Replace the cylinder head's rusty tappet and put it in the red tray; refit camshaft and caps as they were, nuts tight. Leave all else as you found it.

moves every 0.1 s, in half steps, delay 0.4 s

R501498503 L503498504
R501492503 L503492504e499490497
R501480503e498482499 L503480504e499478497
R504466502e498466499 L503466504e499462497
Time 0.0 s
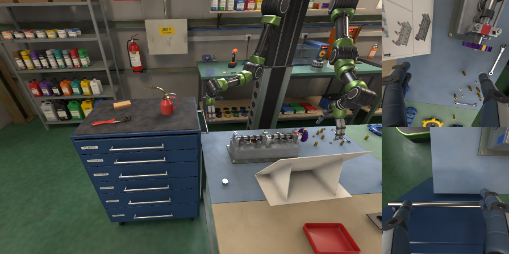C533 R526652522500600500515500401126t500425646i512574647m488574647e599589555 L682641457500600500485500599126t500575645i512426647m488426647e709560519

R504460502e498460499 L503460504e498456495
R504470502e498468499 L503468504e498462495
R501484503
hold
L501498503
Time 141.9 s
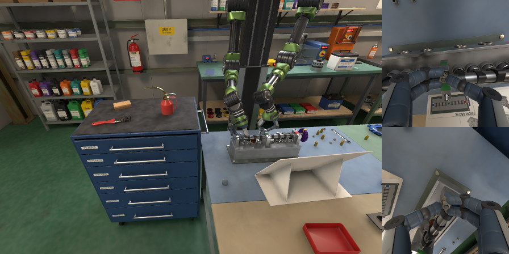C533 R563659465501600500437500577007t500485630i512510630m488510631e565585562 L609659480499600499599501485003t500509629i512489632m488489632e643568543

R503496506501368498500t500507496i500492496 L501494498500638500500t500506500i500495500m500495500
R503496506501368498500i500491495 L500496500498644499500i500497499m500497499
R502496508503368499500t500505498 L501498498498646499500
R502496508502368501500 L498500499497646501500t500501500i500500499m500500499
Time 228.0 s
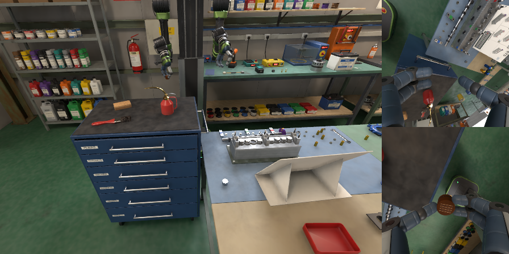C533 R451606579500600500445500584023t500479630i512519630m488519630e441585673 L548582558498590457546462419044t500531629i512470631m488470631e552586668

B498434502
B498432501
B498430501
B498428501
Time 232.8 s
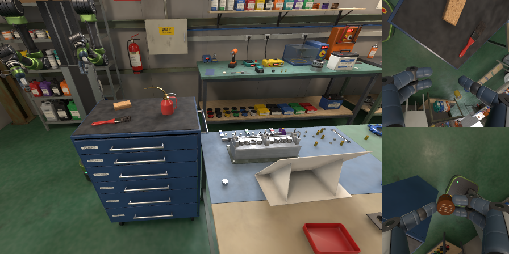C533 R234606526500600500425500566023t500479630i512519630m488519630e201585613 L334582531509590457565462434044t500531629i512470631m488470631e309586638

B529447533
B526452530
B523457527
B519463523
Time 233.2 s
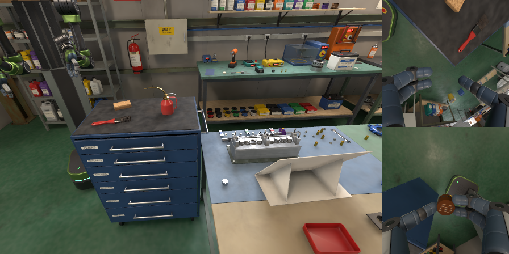C533 R227606502500600500418500557023t500479630i512519630m488519630e184585586 L325582519514590459572462442044t500531629i512470631m488470631e289586622

B516471518
B512479514
B507486509
B503493504
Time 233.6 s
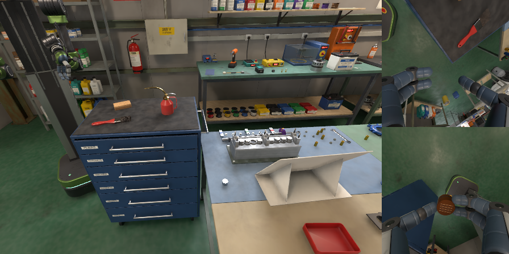C533 R223606485500600500414500551023t500479630i512519630m488519630e173585563 L320582509517590460576462448044t500531629i512470631m488470631e274586608

hold
hold
hold
hold
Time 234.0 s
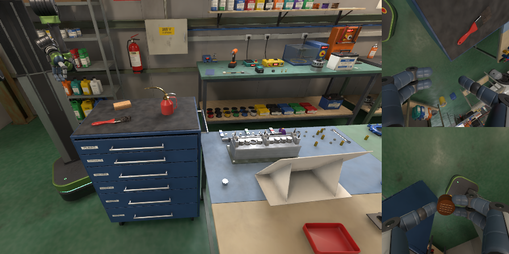C533 R222606474500600500411500546023t500479630i512519630m488519630e168585552 L317582503519590461579462452044t500531629i512470631m488470631e267586602

hold
hold
hold
hold
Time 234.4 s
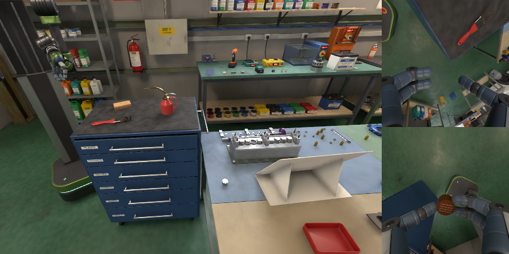C533 R222606475500600500411500546023t500479630i512519630m488519630e168585551 L317582504519590461579462452044t500531629i512470631m488470631e267586601

hold
hold
hold
hold
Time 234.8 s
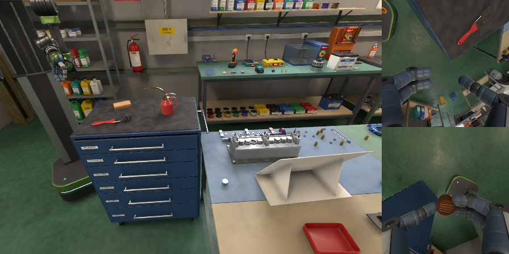C533 R222606474500600500411500546023t500479630i512519630m488519630e168585551 L317582503519590461579462452044t500531629i512470631m488470631e267586601

hold
hold
B501499501
B504496503
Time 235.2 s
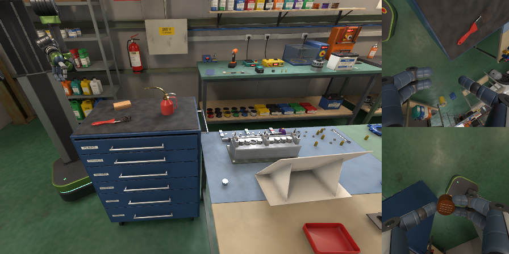C533 R222606474500600500411500546023t500479630i512519630m488519630e168585551 L317582504519590461579462452044t500531629i512470631m488470631e267586601

B508491508
B513485513
B519479518
B524474522
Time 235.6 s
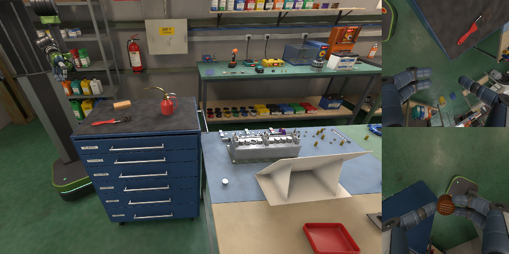C533 R222606474500600500411500546023t500479630i512519630m488519630e168585551 L317582504519590461579462452044t500531629i512470631m488470631e267586601

B529470527
B533465531
B537461535
B540457538
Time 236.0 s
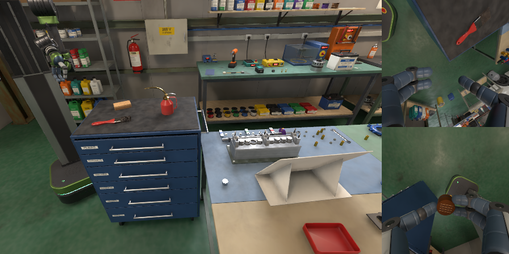C533 R224605468500600500410500543023t500479630i512519630m488519630e168585542 L318582501521590461581462455044t500531629i512470631m488470631e265586596

B544454541
B547451543
B549450545
B551448547
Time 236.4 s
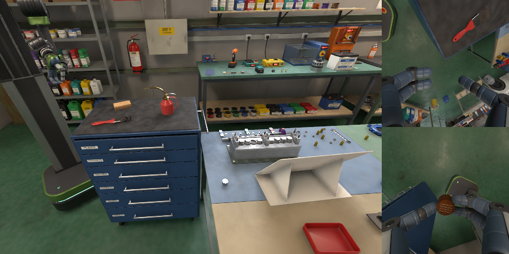C533 R230606450500600500406500535023t500479630i512519630m488519630e167585520 L320582491524590464584462462044t500531629i512470631m488470631e259586581

B553446549
L502500501 B553445549
B553446549
B552447548
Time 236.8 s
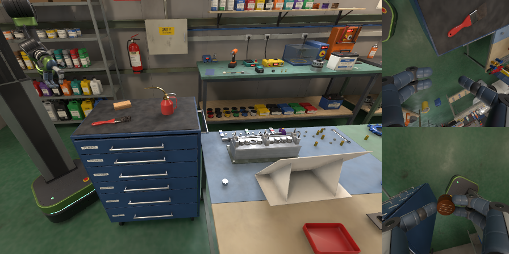C533 R240606427500600500403500523023t500479630i512519630m488519630e170585488 L325582478528590467588462473044t500531629i512470631m488470631e253586561

B552447548
B550449546
B548451544
B544454541
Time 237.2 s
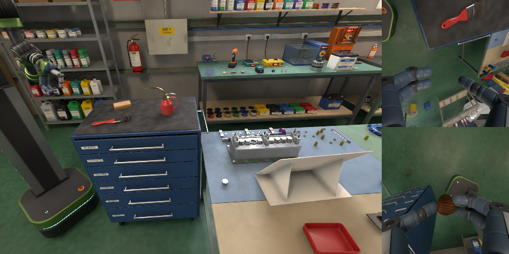C533 R256606402500600500400500509023t500479630i512519630m488519630e177585453 L333582464533590471591462485044t500531629i512470631m488470631e250586536

B541456539
B538460536
B534464532
B529469528
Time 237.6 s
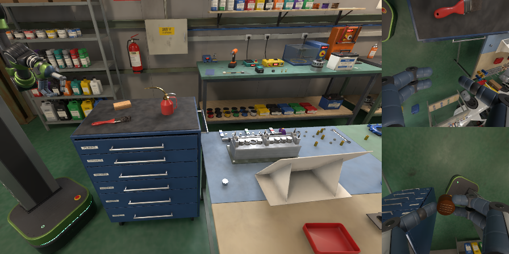C533 R272606382500600500400500497023t500479630i512519630m488519630e189585420 L341582454536590475592462496044t500531629i512470631m488470631e250586513

B525473523
B520478519
B515484514
B510490510
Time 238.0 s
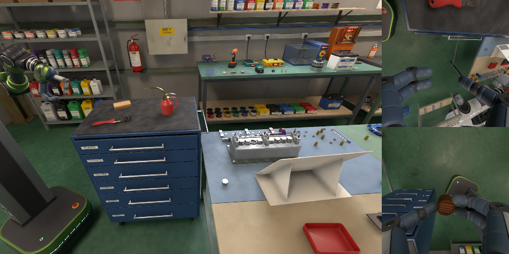C533 R290606365500600500401500485023t500479630i512519630m488519630e201585396 L350582444538590480592462507044t500531629i512470631m488470631e252586495

B505495505
B503496503
B506493504
B513488509
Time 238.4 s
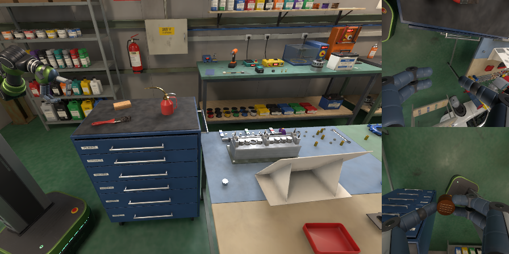C533 R299606357500600500402500480023t500479630i512519630m488519630e209585384 L355582440539590482592462512044t500531629i512470631m488470631e254586485

B519482514
B525476519
B531470523
B537465526
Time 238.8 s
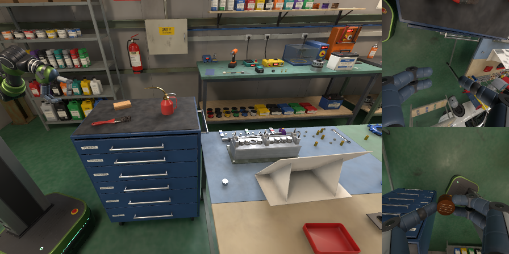C533 R301606357500600500402500478023t500479630i512519630m488519630e211585381 L355582440540590482591462514044t500531629i512470631m488470631e255586482

B541462529
B544459532
B547456535
B551453537
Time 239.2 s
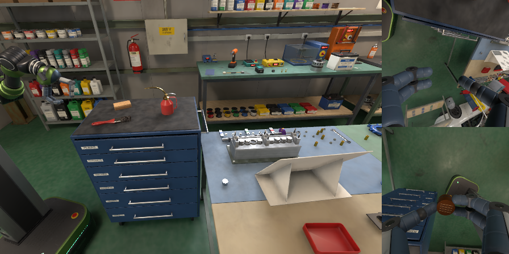C533 R310606350500600500403500474023t500479630i512519630m488519630e220585368 L360582436541590484591462518044t500531629i512470631m488470631e259586472

B553451539
B554449540
B555449540
B555449539
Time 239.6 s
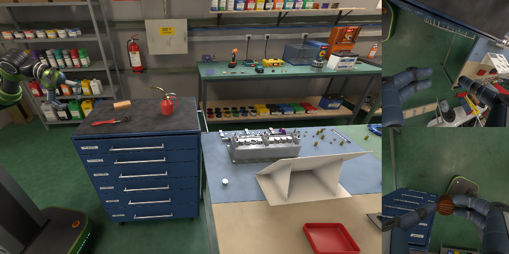C533 R331606336500600500406500465023t500479630i512519630m488519630e239585347 L373582426542590488589462527044t500531629i512470631m488470631e268586454

B554450539
B552452538
B550454536
B547456534
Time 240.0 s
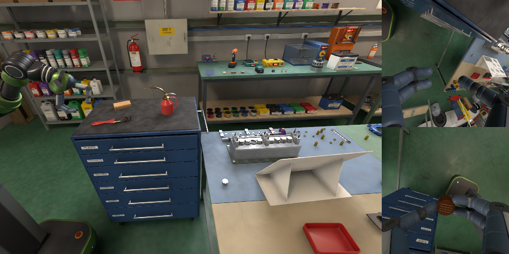C533 R358606322500600500411500455023t500479630i512519630m488519630e264585323 L389582417543590493585462536044t500531629i512470631m488470631e281586433

B543459532
B539464529
B534468525
B529473521
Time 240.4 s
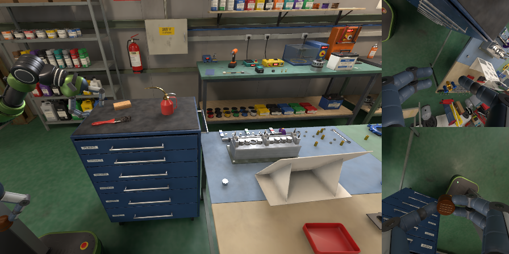C533 R384606312500600500416500445023t500479630i512519630m488519630e291585303 L405582409543590498581462545044t500531629i512470631m488470631e296586414

B523478517
B517484512
B510489508
B505495504
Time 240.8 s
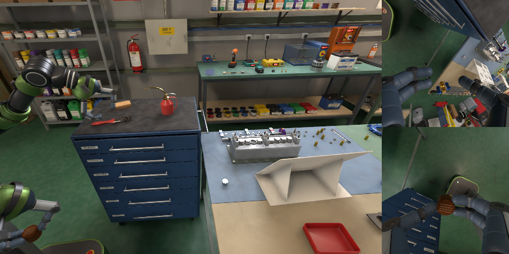C533 R406606306500600500421500438023t500479630i512519630m488519630e313585290 L418582405543590502577462552044t500531629i512470631m488470631e308586401

B504498502
B508499503
B516498507
B524496510
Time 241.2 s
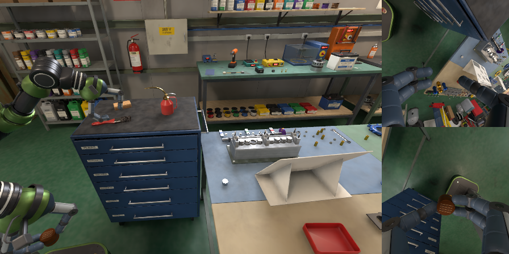C533 R416606305500600500424500435023t500479630i512519630m488519630e323585284 L424582404543590503575462555044t500531629i512470631m488470631e314586395

B531495513
B537494515
B543494517
B547492520
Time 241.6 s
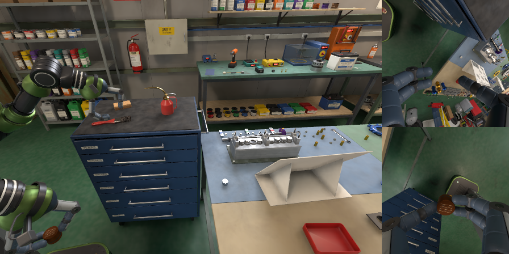C533 R417605306500600500425500434023t500479630i512519630m488519630e328585284 L425581405544590504574462556044t500531629i512470631m488470631e318586395

B552492522
B556492524
B560492525
B562491526
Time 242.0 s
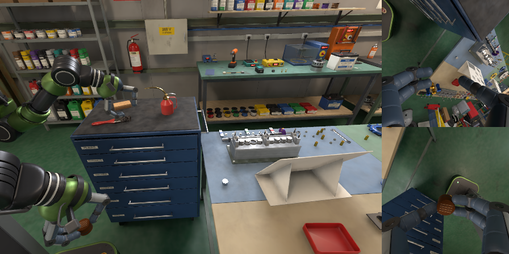C533 R435606311500600500427500431023t500479630i512519630m488519630e345585286 L438582410543590506571462559044t500531629i512470631m488470631e330586395

B565490527
B566490527
B566491528
B564491527
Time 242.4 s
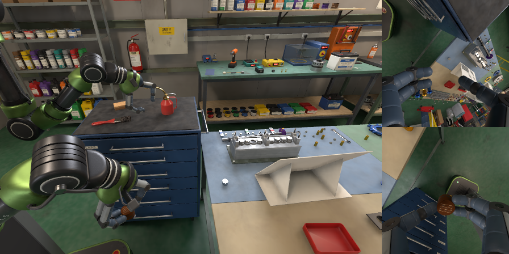C533 R459606321500600500432500427023t500479630i512519630m488519630e371585289 L456581420543590508567462564044t500531629i512470631m488470631e349586398

B563491527
B561491525
B558491524
B554492522
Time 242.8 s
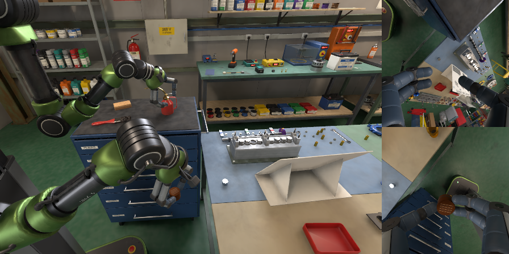C533 R488606334500600500438500421023t500479630i512519630m488519630e402585296 L477582432542590512562462569044t500531629i512470631m488470631e371586402

B549493521
B544493519
B538494516
B532495513
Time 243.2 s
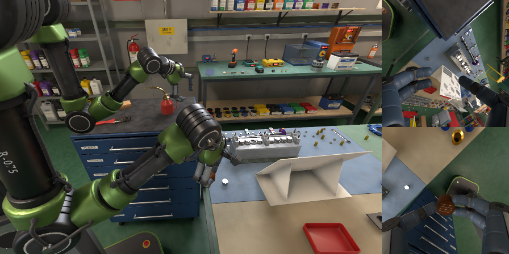C533 R513606348500600500444500417023t500479630i512519630m488519630e430585304 L495582446541590515557462573044t500531629i512470631m488470631e392586408

B526496511
B519497508
B512498505
hold
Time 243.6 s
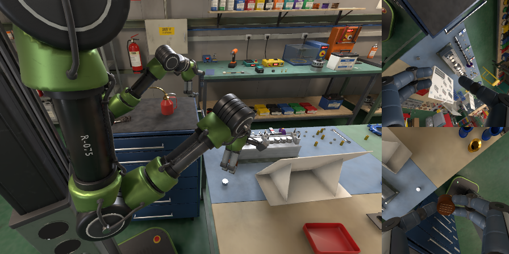C533 R531606360500600500449500414023t500479630i512519630m488519630e450585311 L507582457540590517553462576044t500531629i512470631m488470631e406586413

hold
hold
hold
hold
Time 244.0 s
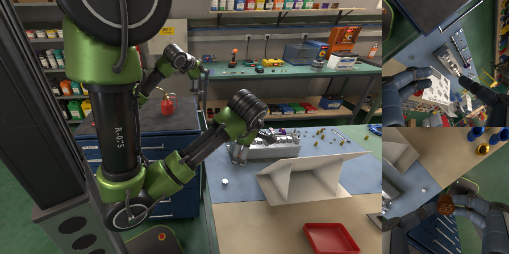C533 R539606366500600500451500413023t500479630i512519630m488519630e459585315 L513582462539590518551462577044t500531629i512470631m488470631e413586416

hold
hold
hold
hold
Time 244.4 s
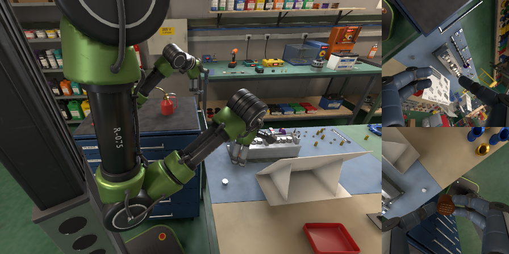C533 R538606366500600500451500413023t500479630i512519630m488519630e460585315 L512581462540590518551462577044t500531629i512470631m488470631e413586416

hold
hold
R517508502500504500500
R545522506500508500500
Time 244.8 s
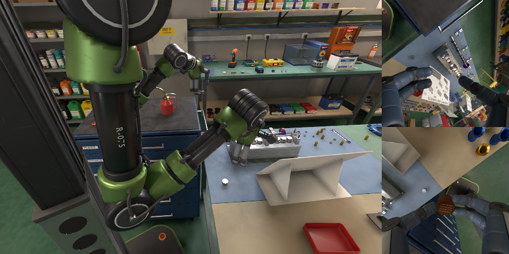C533 R539606366500600500451500413023t500479630i512519630m488519630e460585315 L513582462540590518551462577044t500531629i512470631m488470631e414586416

R581538510502516501500
R612550510502522501500
R630556506502526501500
R638556501500526500500
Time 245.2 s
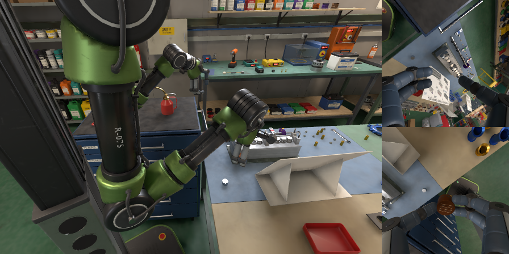C533 R539606366500600500451500413023t500479630i512519630m488519630e460585315 L512582462540590518551462577044t500531629i512470631m488470631e414586416

R640552493501528498500
R641548487501528498500
R641544478501528498500
R641540469501528498500
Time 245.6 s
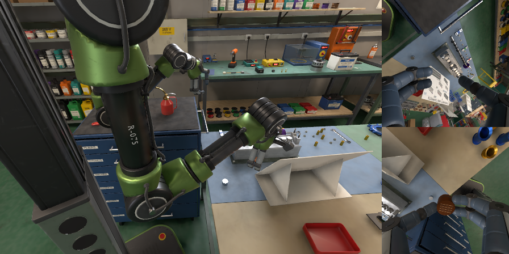C533 R556614368499600500441500419023t500479630i512519630m488519630e472586321 L513582462540590518551462577044t500531629i512470631m488470631e414586416

R639536461499528497500
R638532454499528497500
R637526444499530497500
R635520434499530497500
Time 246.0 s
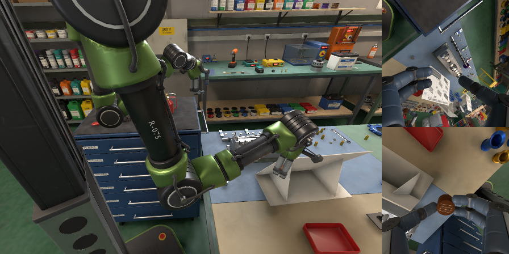C533 R581623366498600501429499430023t500479630i512519630m488519630e489585327 L513582462540590518551462577044t500531629i512470631m488470631e413586416

R629514424497530496500
R620508419497528496500
R596504427497524496500
R570498442498518495500
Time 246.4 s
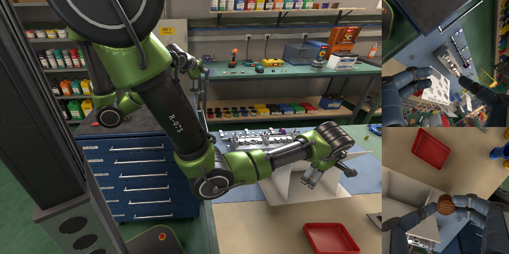C533 R605630359498600501418499443023t500479630i512519630m488519630e507579329 L513582462540590518551462577044t500531629i512470631m488470631e413586416

R537498465499512497500
R516496483499506497500
hold
hold
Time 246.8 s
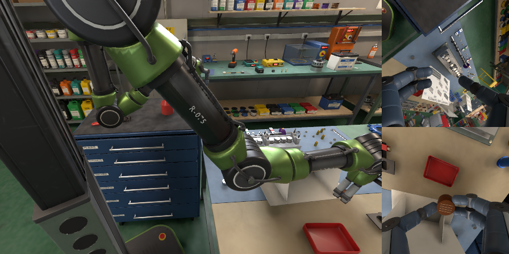C533 R626632346498600500410499457023t500479630i512519630m488519630e525570328 L513582462540590518551462577044t500531629i512470631m488470631e413586416

hold
hold
hold
hold
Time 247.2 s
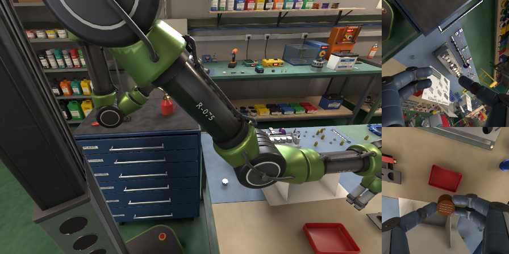C533 R632632341500600500407500462023t500479630i512519630m488519630e529567327 L513582462540590518551462577044t500531629i512470631m488470631e413586416

R496496503
hold
hold
hold
hold
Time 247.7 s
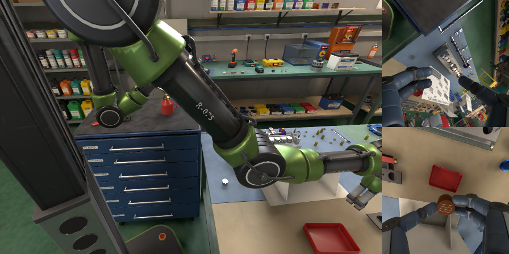C533 R632632341500600500407500462023t500479630i512519630m488519630e529567327 L513582462540590518551462577044t500531629i512470631m488470631e413586416

R498504499e502504501 L496506500e502506501
R498514499e502516501 L496516500e502518501
R496530500e502532501 L496532500e502534501
R497544501e502544501 L497546501e502546501
R497556501e502550501 L497558501e498552499
R497560501e504550500 L497564501e496554498
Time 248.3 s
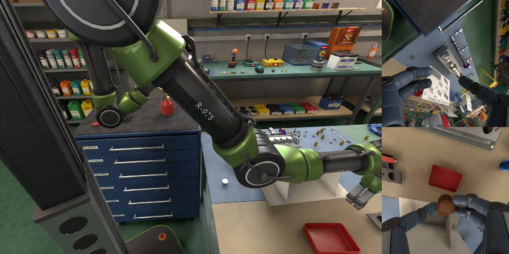C533 R632632341500600500407500462023t500479630i512519630m488519630e529567327 L513582462540590518551462577044t500531629i512470631m488470631e413586416

R497560501e504550500 L497562501e496552498
R497552501e502550501 L497554501e502552501
R497548501e502550501 L497550501e504552502
R497546501e502550501 L496548498e504552502
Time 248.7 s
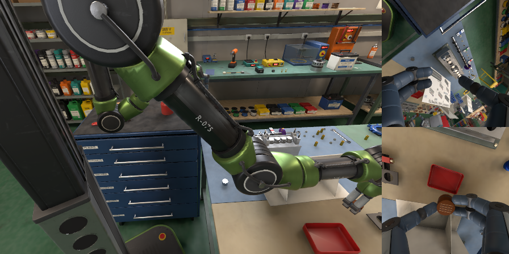C533 R631638341500600500407500462023t500479630i512519630m488519630e529574327 L513588462540590518551462577044t500531629i512470631m488470631e413593415

R496550500e502550501 L496550498e502552501
R498550499e503550499 L498552499e502552501
R498548499e503550499 L497550501e504552502
R498548499e503550499 L497552501e502552501
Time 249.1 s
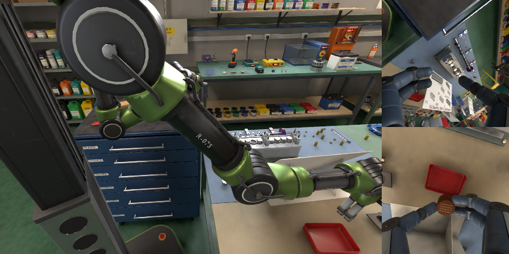C533 R632649341500600500407500462023t500479630i512519630m488519630e530583327 L513598462540590518551462577044t500531629i512470631m488470631e412602415

R497546501e502550501 L497548501e504552502
R497548501e502550501 L497550501e502552501
R497548501e502550501 L497550501e504552502
R497548501e502550501 L497548501e504552502
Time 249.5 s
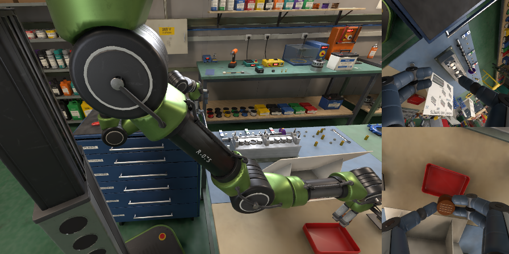C533 R632659341500600500407500462023t500479630i512519630m488519630e530592327 L513609462540590518551462577044t500531629i512470631m488470631e412611415

R497538501e500552500 L497540501e508552502
R497526501e500542500 L497528501e510542503
hold
hold
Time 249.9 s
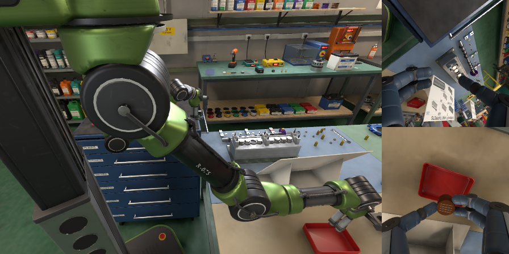C533 R632668341500600500407500462023t500479630i512519630m488519630e530601327 L513617462540590518551462577044t500531629i512470631m488470631e412620415

hold
hold
hold
hold
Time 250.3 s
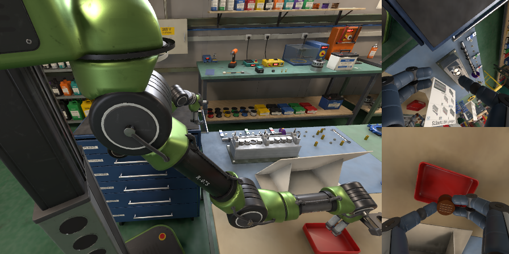C533 R631674341500600500407500462023t500479630i512519630m488519630e529609327 L513623462540590518551462577044t500531629i512470631m488470631e413628416

hold
hold
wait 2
R498500499
R498508499
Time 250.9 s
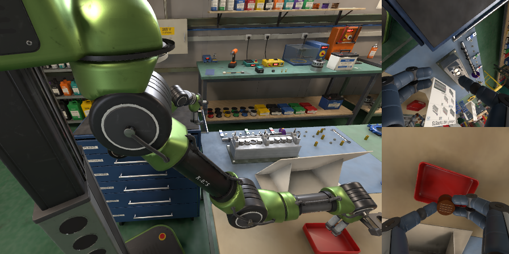C533 R631674341500600500407500462023t500479630i512519630m488519630e529609327 L513623462540590518551462577044t500531629i512470631m488470631e413628416

R497520501
R497538501
R497550501501498498500
R497558501
R497558501
R497554501
